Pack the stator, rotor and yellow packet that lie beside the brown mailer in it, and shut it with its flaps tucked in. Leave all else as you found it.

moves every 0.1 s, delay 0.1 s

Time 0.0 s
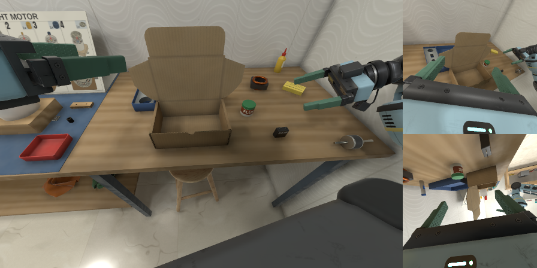C550 R571563341412545518483506402110e626582268 L458524310549529582587496450110e388571254

hold
B502502498
B507509492
B515517484
B521524477
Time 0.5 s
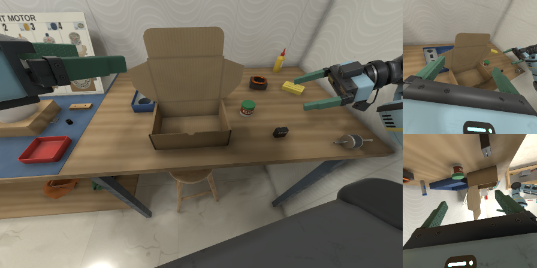C550 R570563341412544518483506402110e626582269 L458524310548529582587496450110e387571255

B525528472
B527530471
B526529472
B522525475
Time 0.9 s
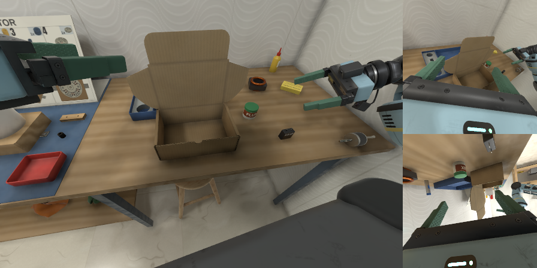C550 R571562341412545518483506402110e628582268 L458524310549529582587496450110e389571252

B517519481
B510511489
hold
hold
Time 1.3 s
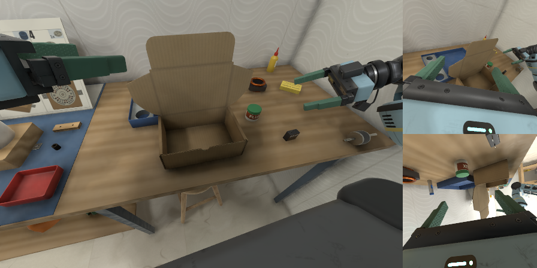C550 R571562341412545518483506402110e627582268 L458524310549529582587496450110e389570254

hold
hold
hold
hold
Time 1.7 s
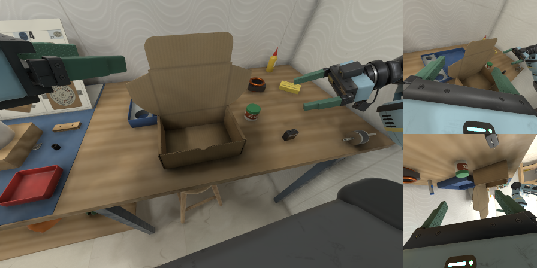C550 R571563341412545518483506402110e626582268 L458524310549529582587496450110e388571254

hold
R500499500 L500499500
R500494500e505489497 L500494500e499493499
R500486500e509478495 L500486499e498485497
R501478500501500500500e509470495 L500478499501500500500e498478497
R500474499e508468496 L500474499e499474499
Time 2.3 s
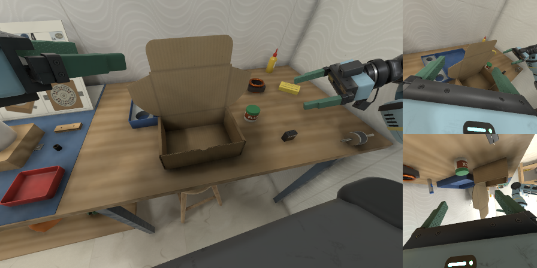C550 R570562341412545518483506402110e628580268 L458523310549529582587496450110e387570255

R500474500e507470497 L500475500e500474499
R500478500e504474498 L500478500e500477498
R500480500e503476498 L501480500e500479497
R500480500e503476497 L500481500e500479496
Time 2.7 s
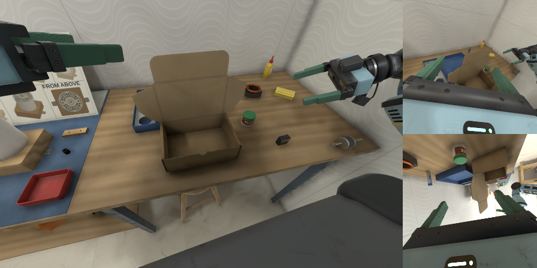C550 R570560343412544518483507402110e630576269 L457521313549529582587496450110e386568256

R500479500e503475498 L500480500e500478496
R500479500e502475498 L500479499e500478496
R500480500e502475497 L500479500e500478495
R500481501e503474496 L500480500e500479494
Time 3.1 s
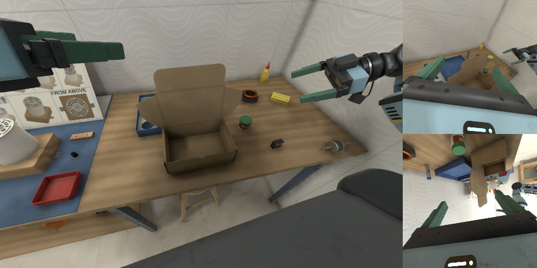C550 R569560346412544518483507402110e631573271 L456522315549529582587496450110e385566257

R500485501e502476496 L500485501e500482492
R501492500e501482495 L499493502499500500500e499489490
R500500500499500500500e501491496 L499500502
hold
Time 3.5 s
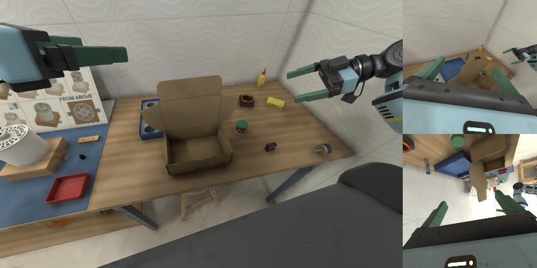C550 R568564350412544518483507402110e630574273 L455525319549529582587496450110e384570258

hold
hold
hold
R500501502501499498500
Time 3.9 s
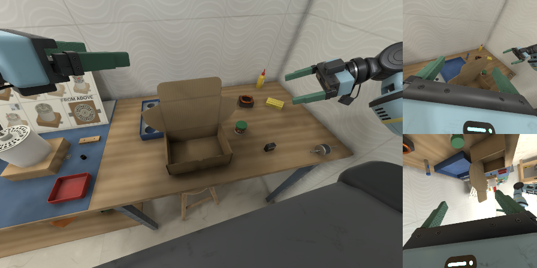C550 R568565350412545518483506402110e630574272 L455526320549529582587496450110e384571257

R499504505503497496500
R498508510506493493500
R498512514508490489500
R498513516509489488500
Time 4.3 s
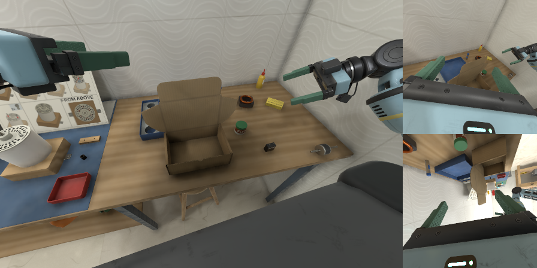C550 R567567352414549516489511401110e629573276 L455526320549529582587496450110e384571257

R498514516509489488500
R498514516508489488500
R498513516509490487500
R498514516509490487500
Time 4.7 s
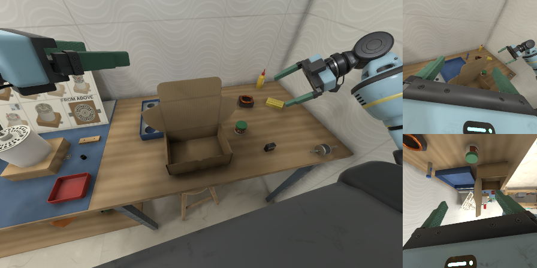C550 R566573359422562508509524403110e623571286 L455526320549529582587496450110e384571257

R498514516509489488500
R498513517509489488500
R498513517509489487500
R498514516509489487500
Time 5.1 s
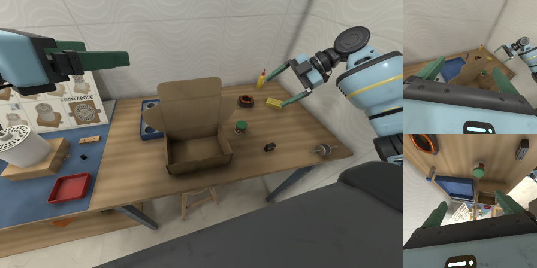C550 R566579366434575506530533411110e617569294 L455526320549529582587496450110e384571257

R498513516509489488500
R499513517509490488500
R499513518509490488500
R499513518509489487500
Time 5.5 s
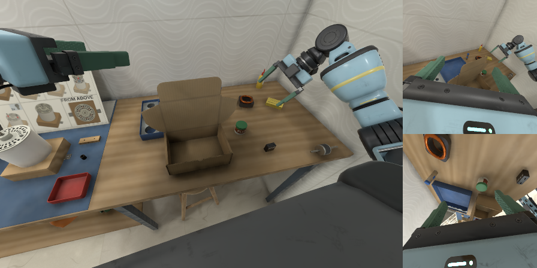C550 R565584373448585506551537422110e610567300 L455526320549529582587496450110e384571257

R498513518509489487497
R498513518509489488500
R499512518509489488500
R499512518509489488500
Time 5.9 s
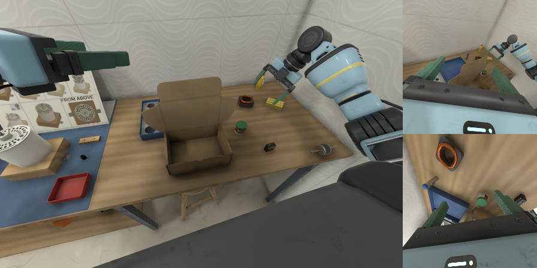C550 R564590381463592510569535437107e604565305 L455526320549529582587496450110e384571257

R499512518509489487500
R498512518509489487500
R498511518509489488500
R498512518509489488500
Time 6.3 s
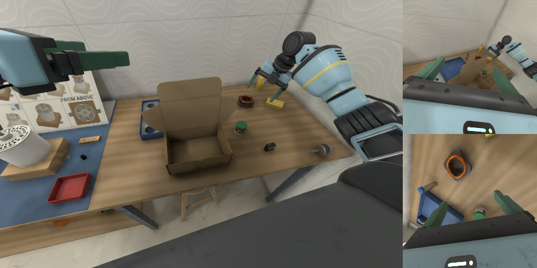C550 R564595389479596518585527454107e599564309 L455526320549529582587496450110e384571257

R499512519510489488500
R498511519510489488500
R499511519509490488500
R498511519509490488500
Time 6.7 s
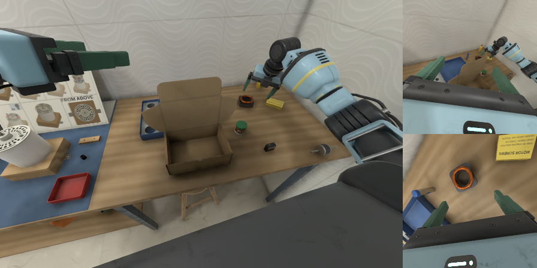C550 R563600397492596528595516473107e594564311 L455526320549529582587496450110e384571257

R498510518509489488500
R498507514507492491500
R499504508504495494500
R500502504
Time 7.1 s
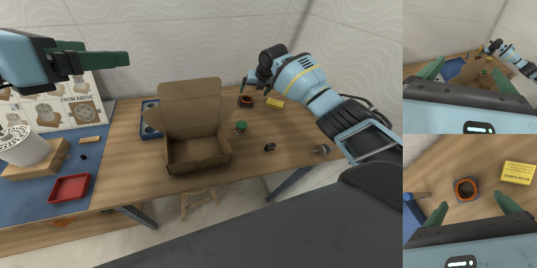C550 R562604405503592539599502488107e590565312 L455526319549529582587496450110e384571257

hold
hold
hold
R499505501
R498510504500499500500
